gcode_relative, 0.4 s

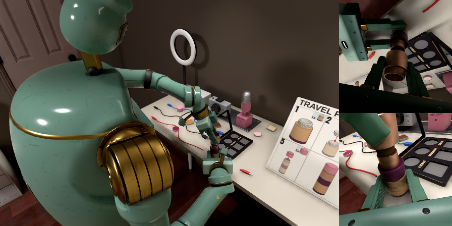R 446 15 27, 52 81 -27, 84 -54 0, 37. L 450 17 113, 33 -28 -90, 64 76 0, 37. Base. Camera 7 -514 704, 35 75 -56, 87 -48 -9

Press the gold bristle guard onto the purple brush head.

T1 G91 G1 X0.0 Y0.0 Z0.0 A0.0 B0.0 C0.0 S0.0
T2 G91 G1 X0.8 Y-0.2 Z-9.7 A0.0 B0.8 C0.0 S26.7
